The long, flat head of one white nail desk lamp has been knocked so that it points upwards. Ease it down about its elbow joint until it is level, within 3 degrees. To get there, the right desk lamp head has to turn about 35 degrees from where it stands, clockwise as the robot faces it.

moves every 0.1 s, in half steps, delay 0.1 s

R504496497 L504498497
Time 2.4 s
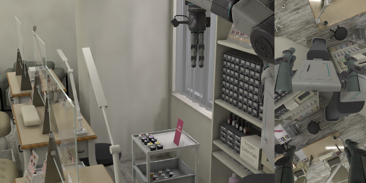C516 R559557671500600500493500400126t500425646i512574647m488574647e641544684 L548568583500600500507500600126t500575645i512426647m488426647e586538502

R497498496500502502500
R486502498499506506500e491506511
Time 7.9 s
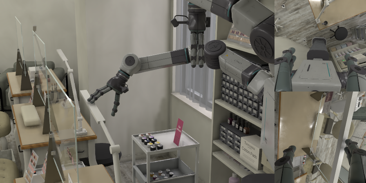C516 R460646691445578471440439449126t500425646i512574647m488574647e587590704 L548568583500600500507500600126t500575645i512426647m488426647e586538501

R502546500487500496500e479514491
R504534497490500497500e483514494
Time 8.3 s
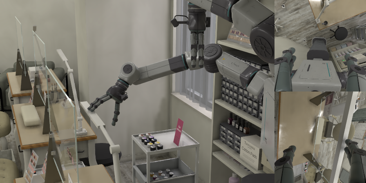C516 R460656692447577464438436455126t500425646i512574647m488574646e585593703 L548568583500600500507500600126t500575645i512426647m488426647e587538501

hold
hold
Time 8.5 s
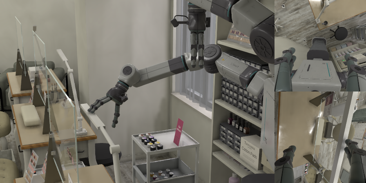C516 R460657692448576462437436456126t500425646i512574647m488574646e584593703 L548568583500600500507500600126t500575645i512426647m488426647e587538501

Rm500499501
hold
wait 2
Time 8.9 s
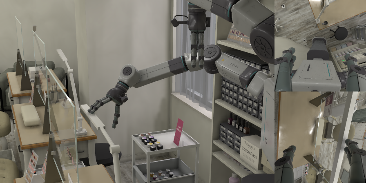C516 R460658692448576462437436457126t500425646i512574647m488574647e584594703 L548568583500600500507500600126t500575645i512426647m488426647e587538501

R505492495
R505492493
Ri500499500
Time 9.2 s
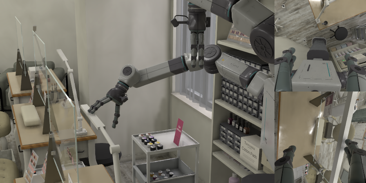C516 R460658692448576462437436457126t500425646i512574647m488574647e584593703 L548568583500600500507500600126t500575645i512426647m488426647e587538501

Ri500501500m500501500
hold
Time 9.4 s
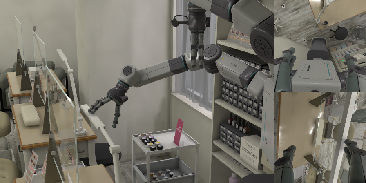C516 R461657691448577462437436456126t500425646i512573647m488574647e584593703 L548568583500600500507500600126t500575645i512426647m488426647e587538501

hold
R504486499
R508472501
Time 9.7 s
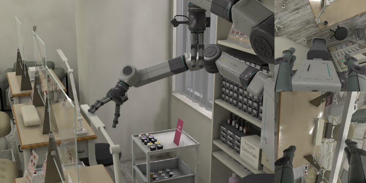C516 R461657691448577462437436456126t500425646i512574647m488574647e584593703 L548568583500600500507500600126t500575645i512426647m488426647e587538501

R519450509
R533436520
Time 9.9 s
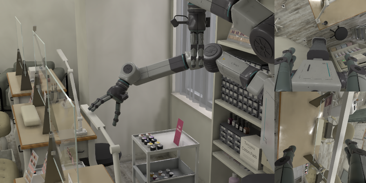C516 R461655691448577462437436457126t500425646i512574647m488574647e585592703 L548568583500600500507500600126t500575645i512426647m488426647e587538501

R549426530
R560422536
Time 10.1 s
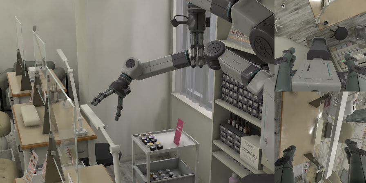C516 R465647694448576462437436457126t500425646i512574647m488574647e588589705 L548568583500600500507500600126t500575645i512426647m488426647e587538501

R562426536
R555438533
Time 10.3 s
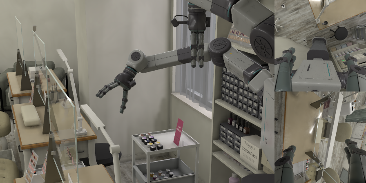C516 R471639699447576462437435457126t500425646i512574647m488574647e594586707 L548568583500600500507500600126t500575645i512426647m488426647e587538501

R538460523
hold
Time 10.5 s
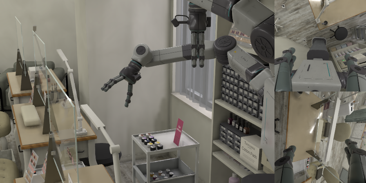C516 R476634702447576462437435457126t500425646i512574647m488574647e600585709 L548568583500600500507500600126t500575645i512426647m488426647e587538501

hold
hold
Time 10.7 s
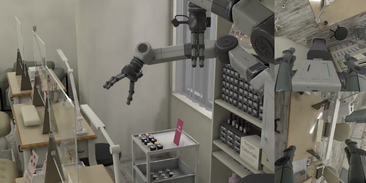C516 R477633703448576462437436457126t500425646i512574647m488574647e602584710 L548568583500600500507500600126t500575645i512426647m488426647e586538501

hold
hold
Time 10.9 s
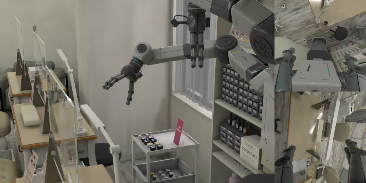C516 R477633703448577462437436456126t500425646i512574647m488574647e601584710 L547568583500600500507500600126t500575645i512426647m488426647e586538501

hold
hold
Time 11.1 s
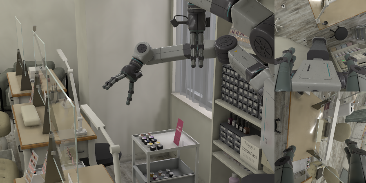C516 R477633703448577462437436456126t500425646i512574647m488574647e601584710 L548568583500600500507500600126t500575645i512426647m488426647e586538501

hold
hold
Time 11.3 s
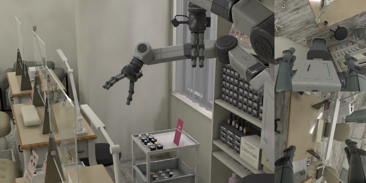C516 R477633703448577462437436457126t500425646i512574647m488574647e602584710 L548568583500600500507500600126t500575645i512426647m488426647e586538501

hold
hold
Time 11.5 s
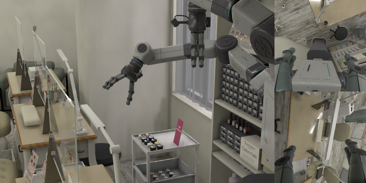C516 R477633703448577462437436457126t500425646i512574647m488574647e601584710 L548568583500600500507500600126t500575645i512426647m488426647e586538501

hold
hold
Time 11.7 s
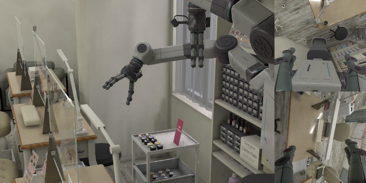C516 R477633703448577462437436456126t500425646i512574647m488574647e601584710 L548568583500600500507500600126t500575645i512426647m488426647e586538501

hold
hold
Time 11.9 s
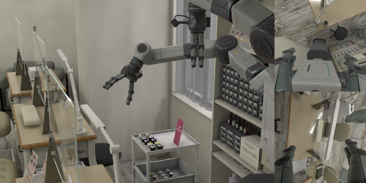C516 R477633703448577462437436456126t500425646i512574647m488574647e601584710 L548568583500600500507500600126t500575645i512426647m488426647e586538501

hold
hold
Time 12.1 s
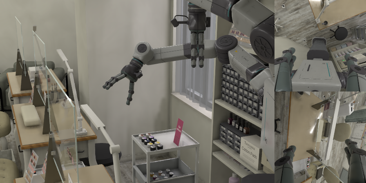C516 R477633703448577462437436456126t500425646i512574647m488574647e601584710 L548568583500600500507500600126t500575645i512426647m488426647e586538501

done
